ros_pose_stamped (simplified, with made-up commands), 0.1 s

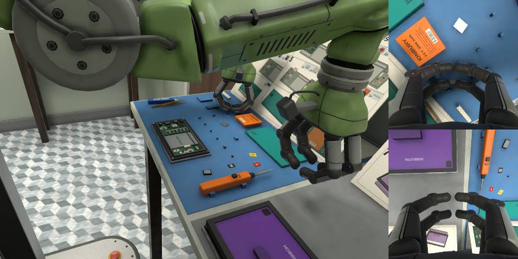R 455 -266 85, 0 0 -100, 0 100 0, 6, tips 18 -11 131, 18 11 131, -18 11 130, -18 -11 131. L 529 90 2, -14 -11 -98, -82 57 5, 0, tips 19 8 131, 18 -7 131, -18 -12 131, -18 12 131. Base. Camera 147 -485 350, 36 77 -53, 92 -38 6
right_pose: {position: {x: 0.4548, y: -0.2660, z: 0.0848}, orientation: {x: -0.001, y: -1.000, z: -0.001, w: 0.001}}
right_gripper: {position: 0.0057}
right_thumb: {thumb_x: 0.0185, thumb_y: -0.0110, thumb_z: 0.1305}
right_index: {index_x: 0.0184, index_y: 0.0106, index_z: 0.1307}
right_middle: {middle_x: -0.0184, middle_y: 0.0111, middle_z: 0.1304}
right_ring: {ring_x: -0.0184, ring_y: -0.0112, ring_z: 0.1305}
left_pose: {position: {x: 0.5286, y: 0.0899, z: 0.0018}, orientation: {x: 0.464, y: -0.881, z: 0.017, w: 0.087}}
left_gripper: {position: 0.0000}
left_thumb: {thumb_x: 0.0186, thumb_y: 0.0077, thumb_z: 0.1308}
left_index: {index_x: 0.0184, index_y: -0.0073, index_z: 0.1310}
left_middle: {middle_x: -0.0184, middle_y: -0.0124, middle_z: 0.1309}
left_ring: {ring_x: -0.0184, ring_y: 0.0115, ring_z: 0.1312}
base: {forward: 0.0000, left: 0.0000, turn_left: 0.000}

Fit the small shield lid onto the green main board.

right_pose: {position: {x: 0.4552, y: -0.2658, z: 0.0847}, orientation: {x: -0.001, y: -1.000, z: 0.000, w: 0.001}}
right_thumb: {thumb_x: 0.0185, thumb_y: -0.0111, thumb_z: 0.1305}
right_index: {index_x: 0.0184, index_y: 0.0109, index_z: 0.1309}
right_middle: {middle_x: -0.0184, middle_y: 0.0111, middle_z: 0.1311}
right_ring: {ring_x: -0.0184, ring_y: -0.0113, ring_z: 0.1305}
left_pose: {position: {x: 0.5280, y: 0.0902, z: -0.0003}, orientation: {x: 0.464, y: -0.881, z: 0.017, w: 0.089}}
left_thumb: {thumb_x: 0.0186, thumb_y: 0.0049, thumb_z: 0.1281}
left_index: {index_x: 0.0184, index_y: -0.0009, index_z: 0.1274}
left_middle: {middle_x: -0.0184, middle_y: -0.0054, middle_z: 0.1274}
left_ring: {ring_x: -0.0184, ring_y: 0.0045, ring_z: 0.1275}
base: {forward: 0.0001, left: 0.0000, turn_left: 0.000}
